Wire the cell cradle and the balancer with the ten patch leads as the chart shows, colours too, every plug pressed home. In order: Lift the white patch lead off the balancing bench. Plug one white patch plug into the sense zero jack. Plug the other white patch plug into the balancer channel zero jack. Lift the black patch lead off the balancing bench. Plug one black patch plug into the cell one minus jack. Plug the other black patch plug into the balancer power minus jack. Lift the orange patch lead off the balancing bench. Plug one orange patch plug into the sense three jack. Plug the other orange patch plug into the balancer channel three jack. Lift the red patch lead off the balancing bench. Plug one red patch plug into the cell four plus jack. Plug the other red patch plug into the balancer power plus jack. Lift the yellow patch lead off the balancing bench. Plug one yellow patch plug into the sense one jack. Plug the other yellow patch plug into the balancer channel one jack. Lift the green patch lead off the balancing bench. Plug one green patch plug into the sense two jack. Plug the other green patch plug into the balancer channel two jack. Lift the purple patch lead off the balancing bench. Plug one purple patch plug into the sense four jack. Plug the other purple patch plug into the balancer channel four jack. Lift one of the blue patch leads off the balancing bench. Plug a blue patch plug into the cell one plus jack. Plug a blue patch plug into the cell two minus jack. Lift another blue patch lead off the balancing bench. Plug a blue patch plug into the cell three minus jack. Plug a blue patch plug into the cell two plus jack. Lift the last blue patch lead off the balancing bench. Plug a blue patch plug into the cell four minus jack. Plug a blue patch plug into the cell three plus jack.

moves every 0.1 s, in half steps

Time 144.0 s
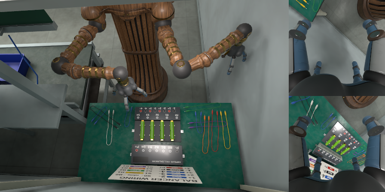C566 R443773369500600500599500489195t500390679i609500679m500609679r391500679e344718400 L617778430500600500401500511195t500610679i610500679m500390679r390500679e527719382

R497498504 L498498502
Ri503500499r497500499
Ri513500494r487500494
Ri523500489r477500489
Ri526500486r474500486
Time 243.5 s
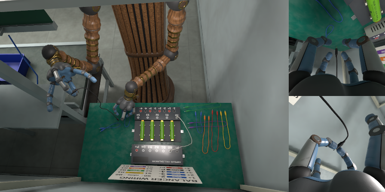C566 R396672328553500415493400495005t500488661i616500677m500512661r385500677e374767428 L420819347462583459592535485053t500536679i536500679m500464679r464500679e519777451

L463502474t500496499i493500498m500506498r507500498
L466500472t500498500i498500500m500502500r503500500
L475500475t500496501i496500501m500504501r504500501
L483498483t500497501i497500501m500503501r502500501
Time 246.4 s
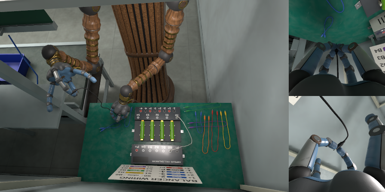C566 R396672328553500415493400495005t500488661i616500677m500512661r385500677e374767428 L411819340461582458592535484007t500512678i514500678m500486678r488501678e509776446

L502476502t500486491i478500486m500521486r521499486
L502484502t500485491i477500485m500523486r522499486
Lt500485490r522499485
Li476500485m500523486
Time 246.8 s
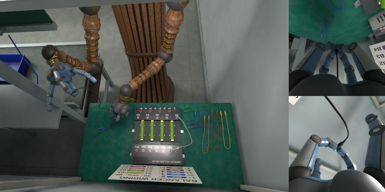C566 R396672328553500415493400495005t500488661i616500677m500512661r385500677e374767428 L411816340461582458592535484006t500512678i514500678m500486678r488501678e509776446

hold
hold
hold
hold
R518514497504496498500 L524496507502496500500
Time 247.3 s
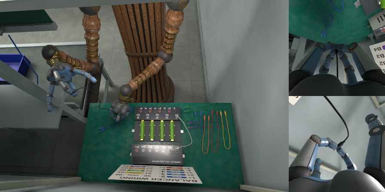C566 R396673328553500415493400495005t500488661i616500677m500512661r385500677e374767428 L412816341461582458592535485006t500512678i513500678m500486678r488501678e509776446

R534534490508492498500 L551496511504492498500
R551552485510488499500 L575498518508488498500
R563564483512486499500 L591498521510486497500
R567570480514486497500 L599498523510484497500
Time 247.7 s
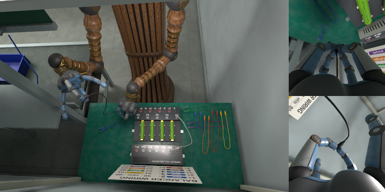C566 R408686324561506421492401486005t500488661i616500677m500512661r385500677e380769431 L429816344467585459594534496006t500512678i513500678m500486678r488501678e518777450

R565572481516484497500 L603500523510484495500
R565574483516484497500 L601500523512484495500e555500517
R563574485516484497500 L601498521512484495500i476501484m500523485r522498486
R567574486516482499500 L601498523512484495500
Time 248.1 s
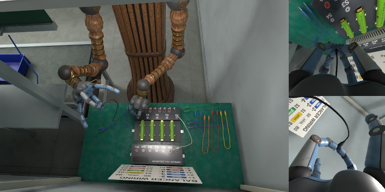C566 R422703319571513431492404473005t500488661i616500677m500512661r385500677e387772435 L452815349474589463594531510006t500512678i513500678m500486678r488501678e531777455

R567574486516482499500 L603500523512482495500
R567574488518482497500 L603500523512482495500
R565574489518482497500 L601498523512484495500
R566576491518482499500 L601498523512484495500e543492522
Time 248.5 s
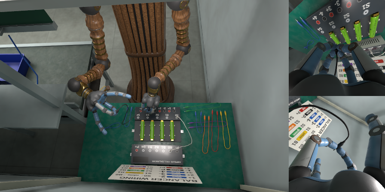C566 R438721316580520444495409460005t500488661i616500677m500512661r385500677e391773436 L475815354481593467593527525006t500512678i513500678m500486678r488501678e542776461

R566576491518482499500 L601500523512484495500
R566574493518480497500 L601500523512484495500
R564574493518480497500 L601500523512484495500
R564576495520480499500 L601498523512484495500
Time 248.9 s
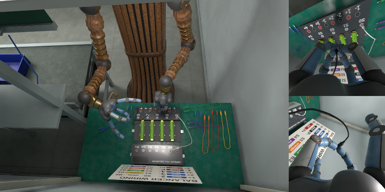C566 R453739314588525460500415447005t500488661i616500677m500512661r385500677e392772434 L498815358488596473590522538006t500512678i513500678m500486678r488501678e552773467

R564576497520480499500 L601500521510484495500
R564576497520478497500 L595510521510484495500e525490523
R562576497522478497500 L587524519510486497500e523492519
R564576497522478497500 L563546515508490498500e517494517
